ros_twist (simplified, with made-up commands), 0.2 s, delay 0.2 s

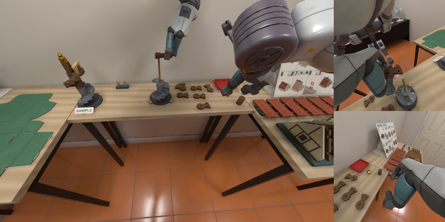R 577 -282 164, 31 6 -95, 12 -99 -2, 27, tips 24 25 133, 25 91 135, 9 55 93. L 723 -40 243, 3 29 -96, 99 -17 -2, 18, tips 25 -32 133, 26 -84 135, 9 -56 79. Base. Camera 256 -6 432, 68 -4 -73, -6 -100 0

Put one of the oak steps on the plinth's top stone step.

right_twist: {linear: {x: 0.000, y: 0.000, z: 0.000}, angular: {x: 0.00, y: 0.00, z: 0.00}}
right_gripper: {position: 0.027}
right_thumb: {thumb_x: 0.000, thumb_y: 0.000, thumb_z: 0.000}
right_index: {index_x: 0.000, index_y: 0.000, index_z: 0.000}
right_middle: {middle_x: 0.000, middle_y: 0.000, middle_z: 0.000}
left_twist: {linear: {x: 0.048, y: 0.051, z: 0.029}, angular: {x: 0.00, y: -0.01, z: -0.68}}
left_gripper: {position: 0.003}
left_thumb: {thumb_x: 0.000, thumb_y: 0.000, thumb_z: 0.000}
left_index: {index_x: 0.000, index_y: 0.000, index_z: 0.000}
left_middle: {middle_x: 0.000, middle_y: 0.000, middle_z: 0.000}
cmd_vel: {linear: {x: 0.000, y: 0.000}, angular: {z: 0.00}}
